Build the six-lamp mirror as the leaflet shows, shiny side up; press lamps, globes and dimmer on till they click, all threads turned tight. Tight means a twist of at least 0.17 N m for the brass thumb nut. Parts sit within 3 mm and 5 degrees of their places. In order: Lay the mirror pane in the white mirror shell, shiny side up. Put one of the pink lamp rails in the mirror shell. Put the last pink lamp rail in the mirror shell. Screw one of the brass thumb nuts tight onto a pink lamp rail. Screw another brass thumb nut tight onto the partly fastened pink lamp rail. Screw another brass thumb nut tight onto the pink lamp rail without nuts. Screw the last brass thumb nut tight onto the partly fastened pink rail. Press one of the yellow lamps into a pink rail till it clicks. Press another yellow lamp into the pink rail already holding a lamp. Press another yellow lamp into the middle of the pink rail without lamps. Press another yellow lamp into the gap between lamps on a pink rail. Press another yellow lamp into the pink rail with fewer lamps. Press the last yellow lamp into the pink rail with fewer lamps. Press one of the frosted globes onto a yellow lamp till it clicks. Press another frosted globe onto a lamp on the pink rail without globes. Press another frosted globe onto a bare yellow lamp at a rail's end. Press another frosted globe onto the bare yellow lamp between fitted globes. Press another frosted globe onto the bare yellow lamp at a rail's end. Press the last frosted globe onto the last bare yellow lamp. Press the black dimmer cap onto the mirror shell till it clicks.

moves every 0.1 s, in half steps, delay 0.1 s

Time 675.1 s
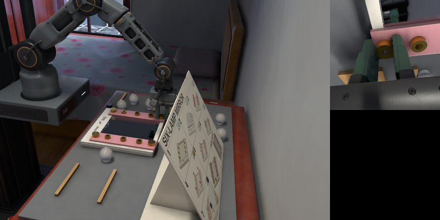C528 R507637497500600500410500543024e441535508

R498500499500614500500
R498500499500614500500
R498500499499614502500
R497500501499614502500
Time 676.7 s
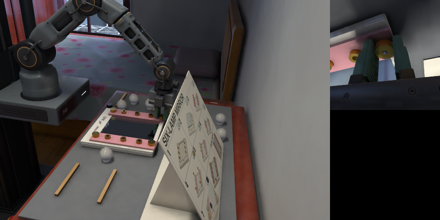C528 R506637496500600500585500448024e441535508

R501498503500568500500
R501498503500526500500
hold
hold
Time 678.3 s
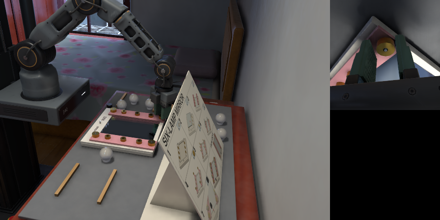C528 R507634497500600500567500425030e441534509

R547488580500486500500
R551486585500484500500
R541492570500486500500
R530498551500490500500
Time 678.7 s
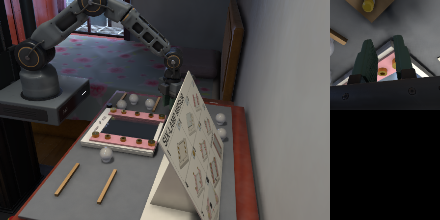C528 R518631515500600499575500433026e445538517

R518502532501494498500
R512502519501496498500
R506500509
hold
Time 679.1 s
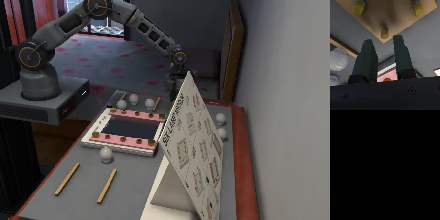C528 R520631520500600500577500436026e447540519

hold
hold
R498516499
R499530497
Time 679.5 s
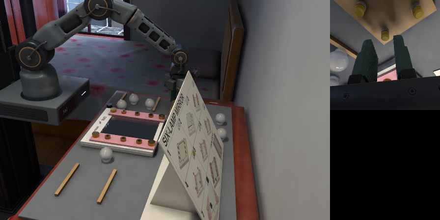C528 R520633520500600500577500436026e447540519

R499536497
R498530499
R497522501
R500516500500500500481
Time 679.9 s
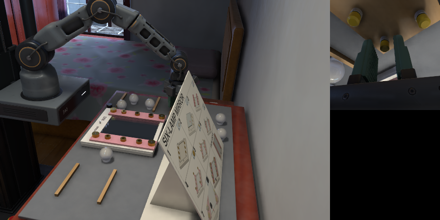C528 R520639520500600500577500436026e449543519

hold
R500502500
hold
hold
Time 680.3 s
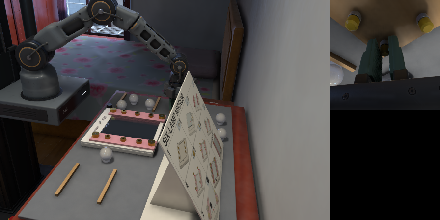C528 R520640520500600500577500436011e449544519

hold
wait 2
R500480500
R496458495500498500500
R473450472500492500500
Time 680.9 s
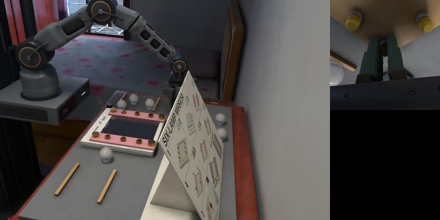C528 R520635520501600500577499436011e448542519

R447456444502486501500
R426468422502482501500
R415480413499478502500
R411488408499478502500
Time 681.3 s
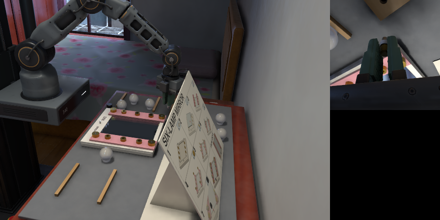C528 R508629507501600500583500445011e437530512

R411490408500478500500
R411490408500478500500
R411490408499478502500
R411490408499478502500
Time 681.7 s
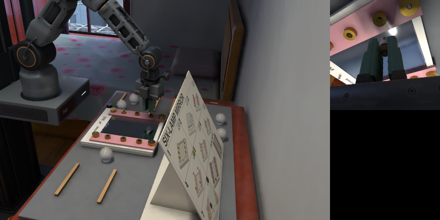C528 R487626485501600500592499461011e425522505

R411490408499478502500
R411490408499478502500
R415492410500480500500
R430498426500482500500
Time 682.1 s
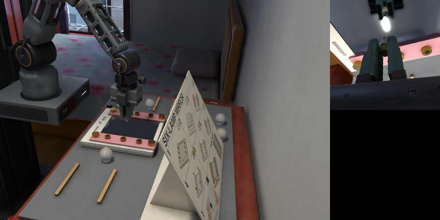C528 R469624466501600500597499476011e415518498

R451502446499486502500
R471504468499492502500
R484502481
R494502491500498500500
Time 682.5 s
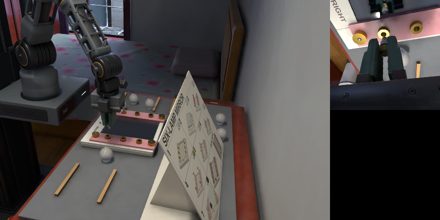C528 R461625458500600500598500482011e412517496

hold
R500500500
hold
R500502500
R501516498
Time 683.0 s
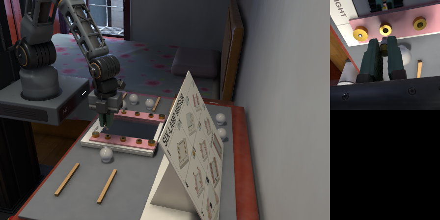C528 R461625457500600500599500483011e412517495

R500530496
R499530497
R500520500
R500512500
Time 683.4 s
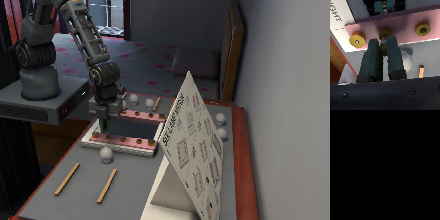C528 R461631457500600500598500483011e415519493

R500512500
hold
hold
hold
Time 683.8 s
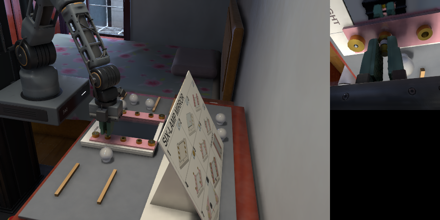C528 R461632457500600500598500483011e416520492

R500510500
R500522500
R500528500
R500530500
R500532500
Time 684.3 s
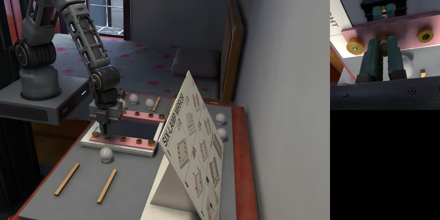C528 R461634457501600500599499483012e417521491

R500526500
R500516500
R500504500
R500498500
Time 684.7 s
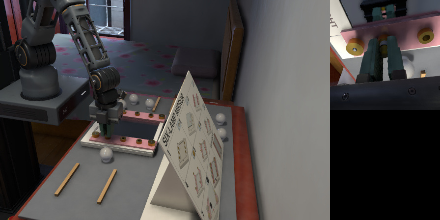C528 R461634457501600500598499483011e417521492

R500494500
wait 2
R500496500500500500510
R500500500500500500509
hold
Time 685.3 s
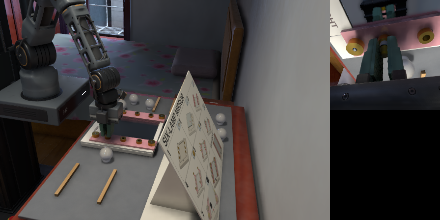C528 R461634457501600500598499483012e417521492

hold
hold
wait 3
R500484500
R505468503500500500505
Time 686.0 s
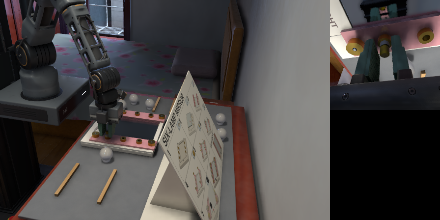C528 R461633457500600500598500483020e416520492

R529466525
R558474547
R581486566
R589494573
